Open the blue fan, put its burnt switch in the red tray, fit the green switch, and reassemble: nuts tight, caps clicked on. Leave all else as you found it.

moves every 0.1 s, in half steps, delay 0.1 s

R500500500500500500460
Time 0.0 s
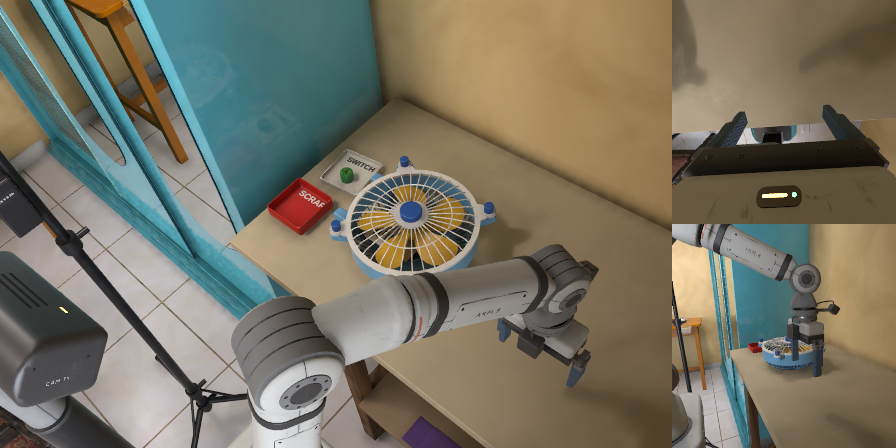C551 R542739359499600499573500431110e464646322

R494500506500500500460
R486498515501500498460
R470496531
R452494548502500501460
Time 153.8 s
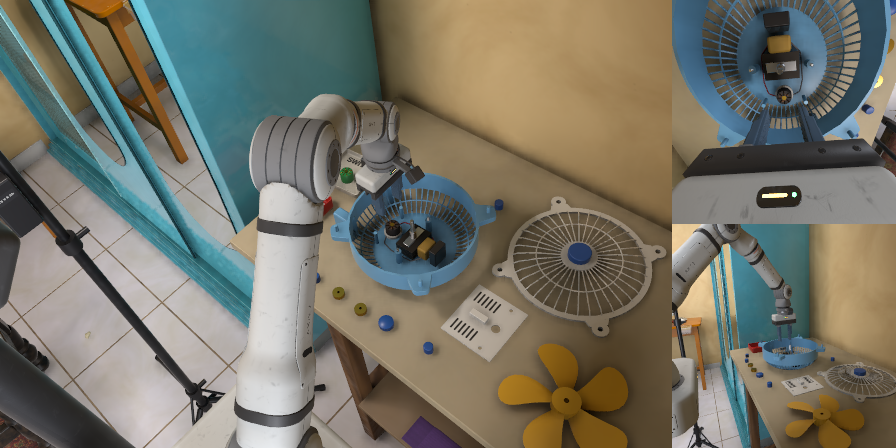C551 R487750453500600501432501427042e466636382

hold
R500502500
R500510500
R500526500
R500550500
R500568500
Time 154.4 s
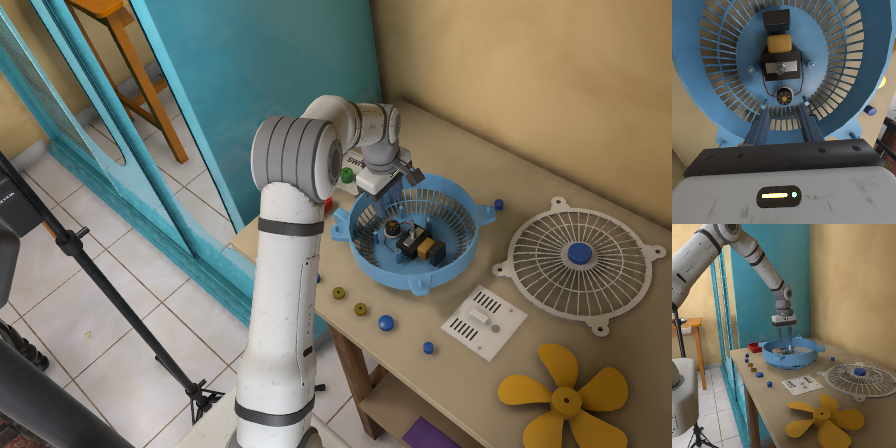C551 R487753453500600501432501427042e466637383

R500568500
R500558500
R498542499500500500500
R500530500
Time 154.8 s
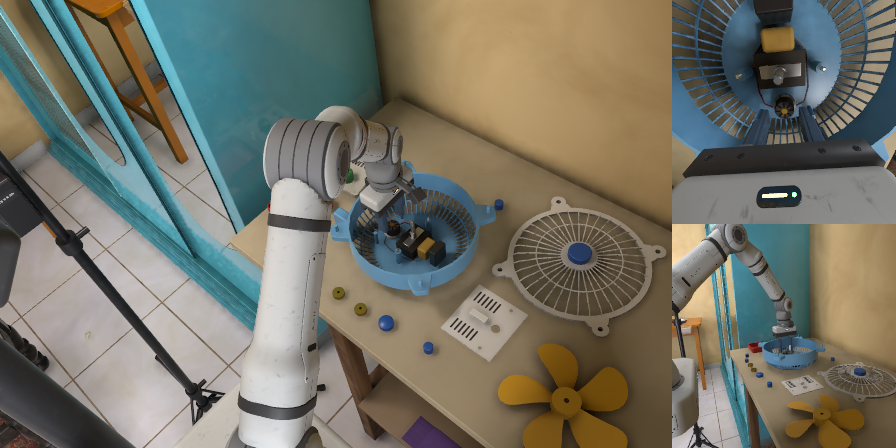C551 R487766454500600500432500427042e468644388

R500516500
hold
hold
R500498500500500500460
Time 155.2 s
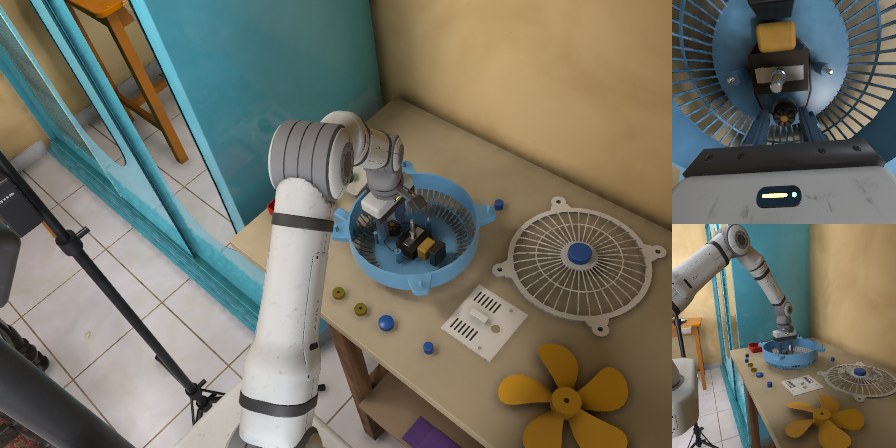C551 R487770454500600500432500427042e468646390

R500500500500500500460
R500500500500500500462
hold
hold
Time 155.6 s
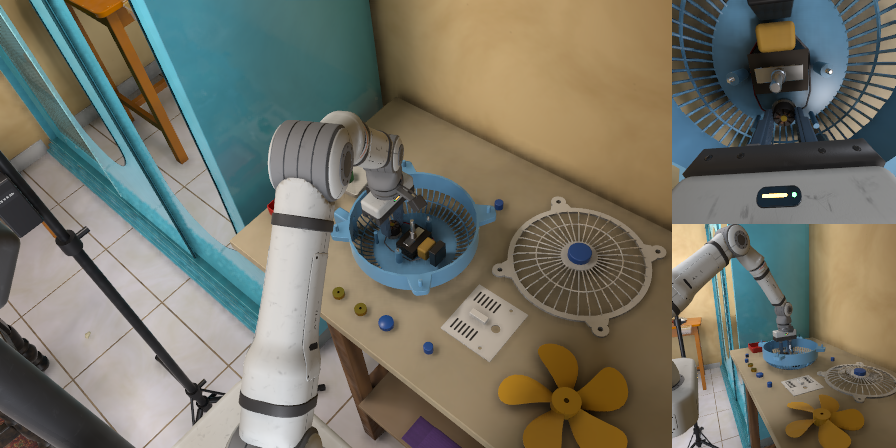C551 R487770454500600500432500427029e468646390

hold
R500498500
R500490500
R500480500
R499474497
R500478500
R500486500
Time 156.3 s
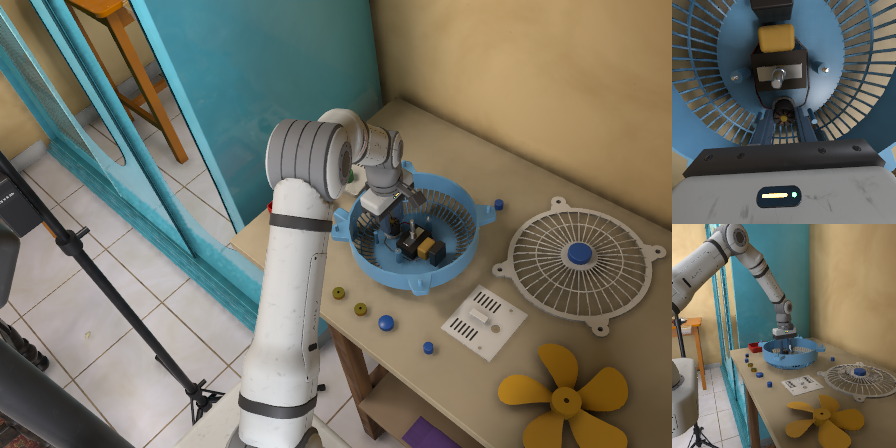C551 R487767453500600500432500427029e468644389

hold
hold
hold
R500486500
R500468500
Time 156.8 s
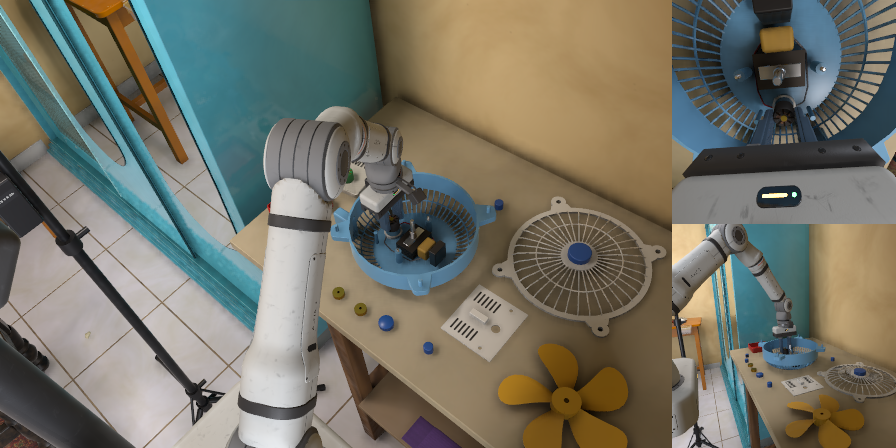C551 R487765453500600500432500427029e468643388

R500438500
R498418499
R496418500500494500500
R489434503500484500500
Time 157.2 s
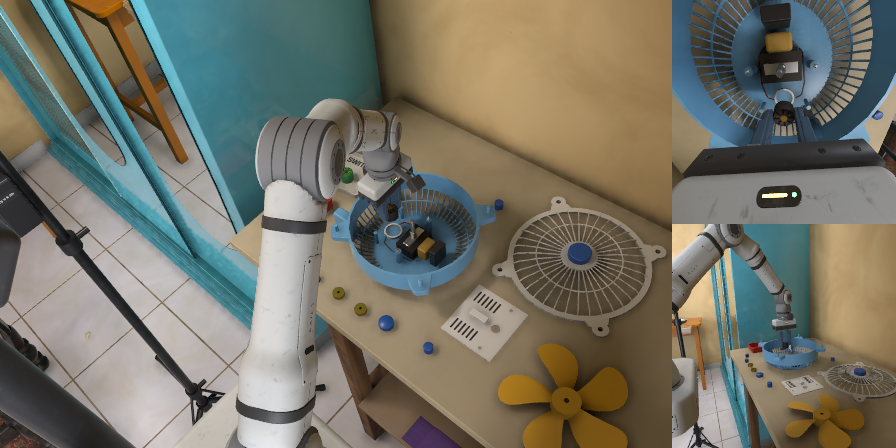C551 R487754454500600500432500427029e466637383

R475458510500460500500
R460476515498438499500
R450490521498420499500
R444496522500412500500
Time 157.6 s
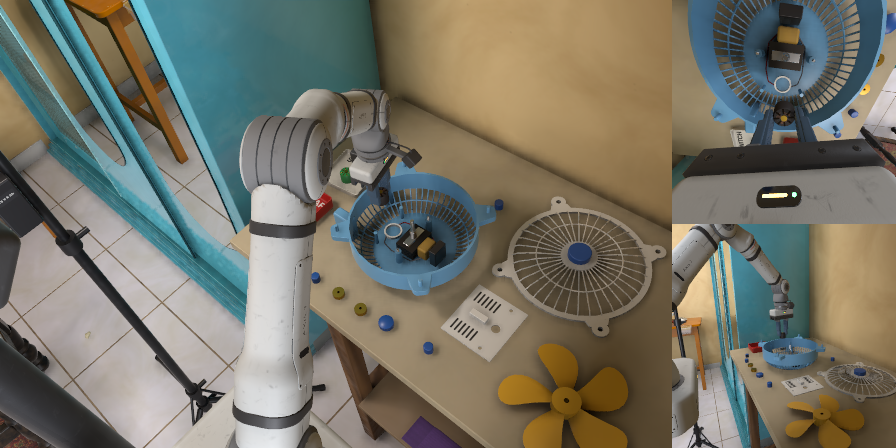C551 R483744455500600500454500411029e463634380

R443500521500410500500
R443500521500408500500
R442500523500408500500
R442500523500408500500
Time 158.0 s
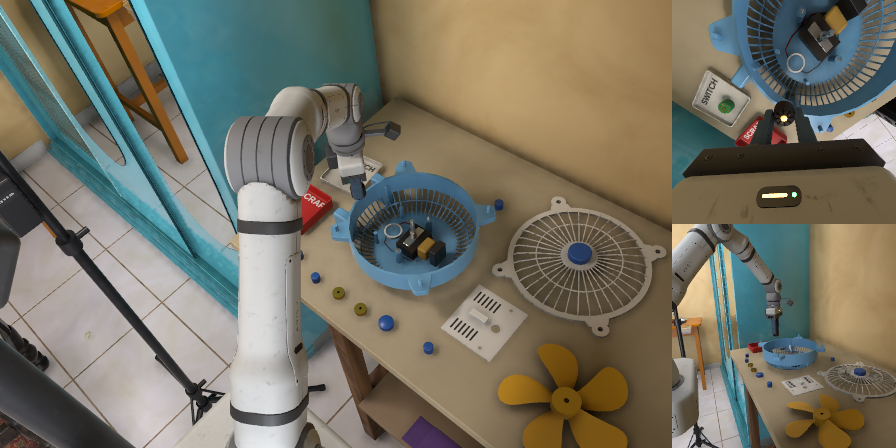C551 R471744460500600500518500402029e457635383

R443500521500408500500
R442498523500408500500
R442500523500408500500
R442500523500408500500
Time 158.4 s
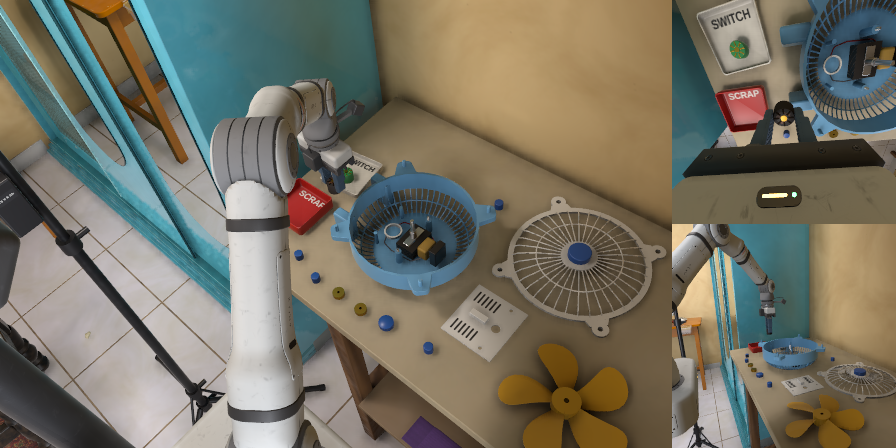C551 R459743465500600500575500434029e452637386

R443502521502408501500
R443506521503408499500
R443520521501408498500
R443534524501412498500
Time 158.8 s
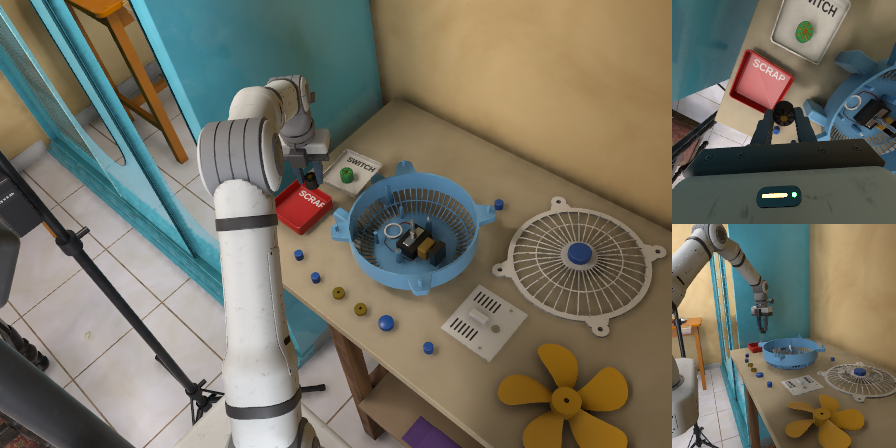C551 R447744470500600500600500495029e446640389

R453558520500426500500
R466572514500444500500
R481562507500468500500
R492540502502486501500
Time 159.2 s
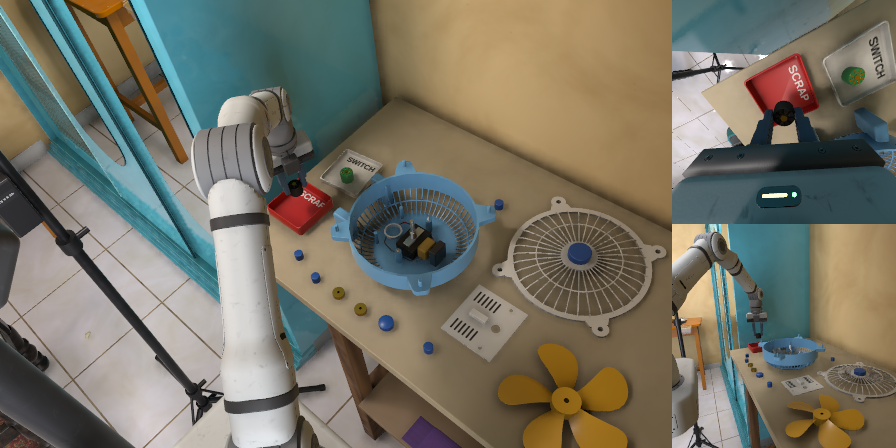C551 R437755474500600500588500547029e441648395

R498518499
R501506498
hold
hold
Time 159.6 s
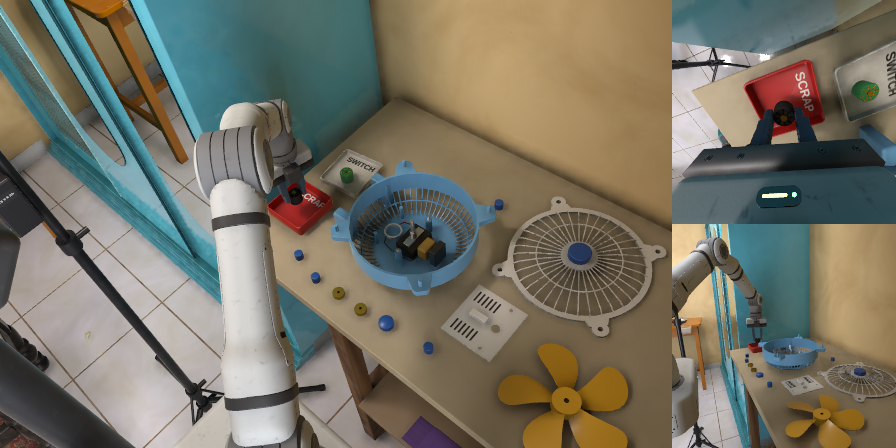C551 R436761475500600501585500553029e440651397

hold
hold
R500510500
R500522500
R500534500498500499500
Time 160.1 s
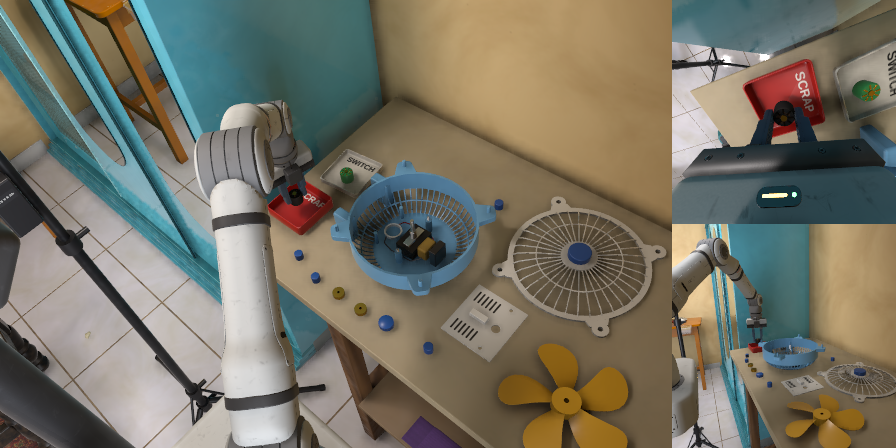C551 R436762475500600501585500553029e440651397

R500540500
R499536502
R500526500
hold
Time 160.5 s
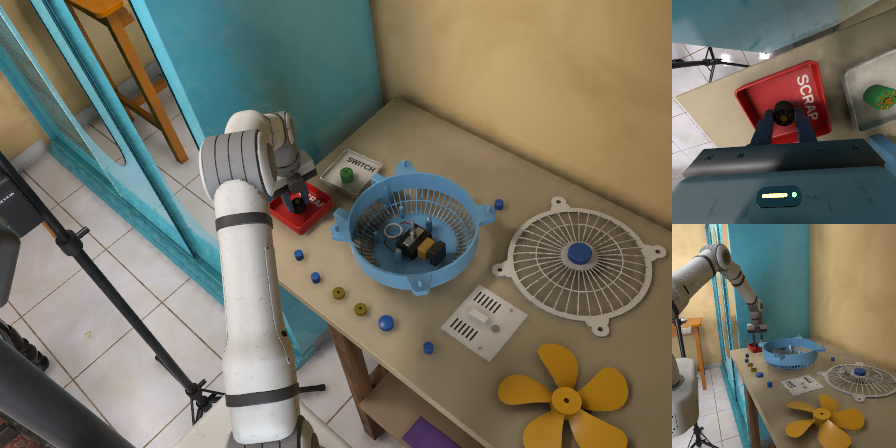C551 R436770475500600500585500553029e440656400

hold
R500502500
hold
R500502500500500500513
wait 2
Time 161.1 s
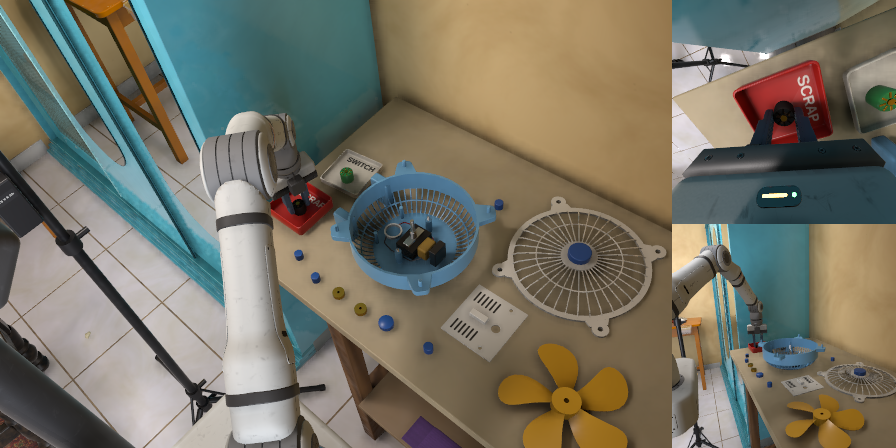C551 R436770475500600500585500553031e440656400

hold
R500496500
R500486500
R500476500
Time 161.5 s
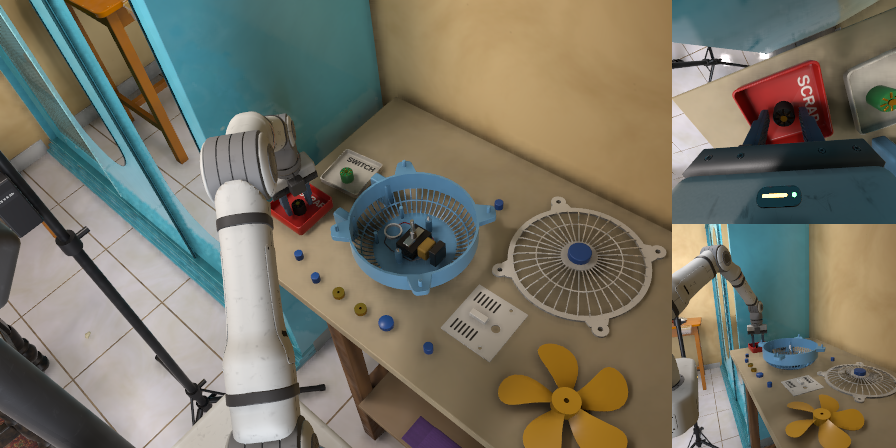C551 R436771475500600500585500553042e440656400

R503468502500506500500
R510464506500514500500
R528470519500536500500
R544478532500556500500
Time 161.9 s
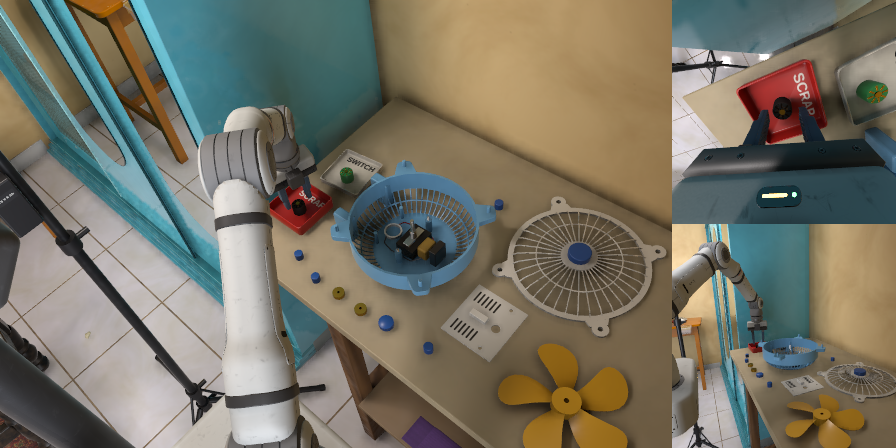C551 R437765476500600500587500549042e441654399

R556486543500572500500
R562490547500580500500
R565492547500584500500
R565492547502582501500
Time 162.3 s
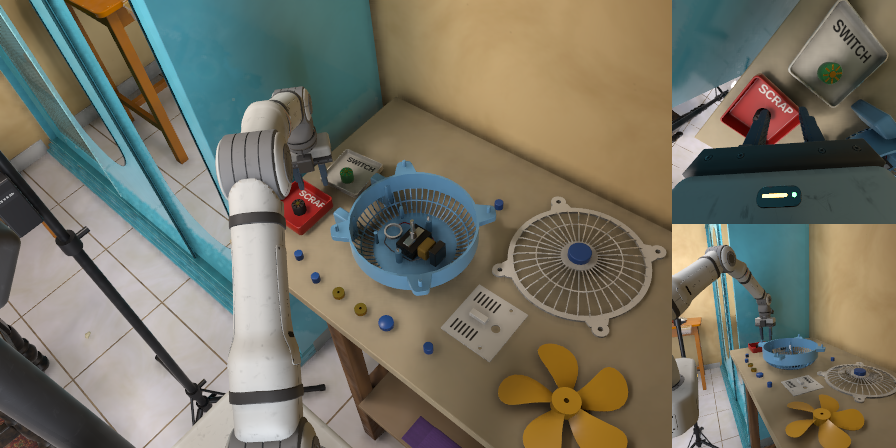C551 R448761484500600500600500502042e446658401

R560492544502576501500
R552492538500568500500
R537496527500550500500
R522498518500530500500
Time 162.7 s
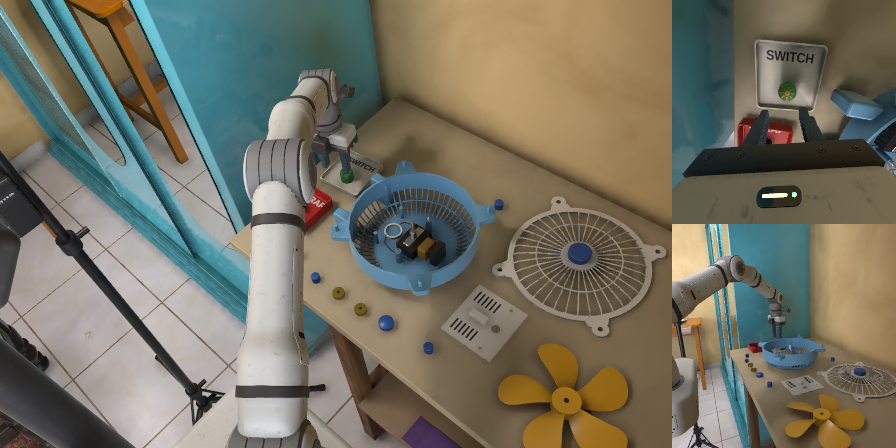C551 R460759492500600500586500449042e453668406

R510498506500514500500
hold
hold
hold
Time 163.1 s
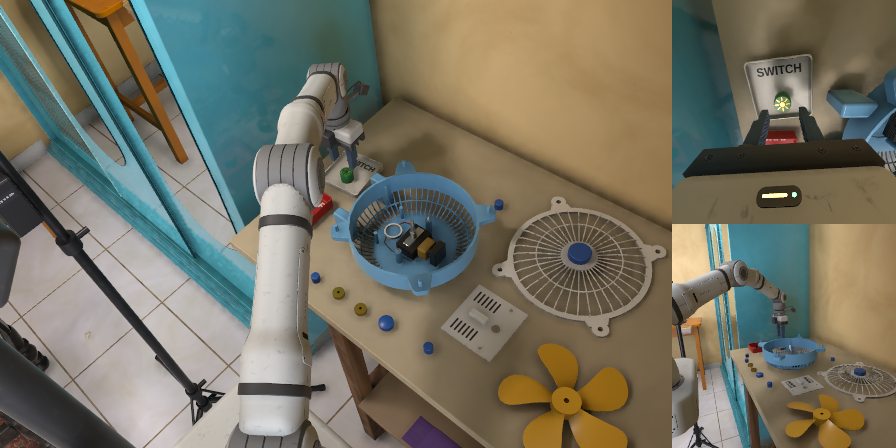C551 R463759495500600500578500437042e455671407

R499510502
R499524502
R498540503
R496546502
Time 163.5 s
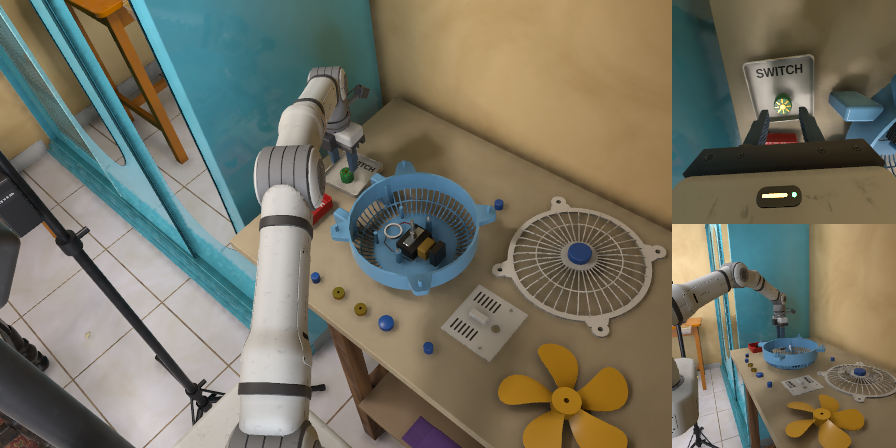C551 R463763495500600500578500437042e455672407

R497540501
R500528500502500501460
R502514501502500501460
R500504500500500500460
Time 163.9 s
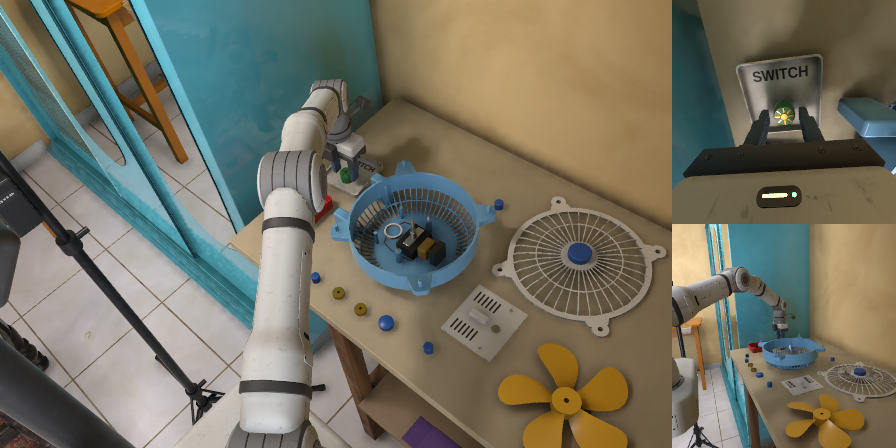C551 R463770495500600500578500437037e455677409

R500500500500500500467
hold
hold
R500498500
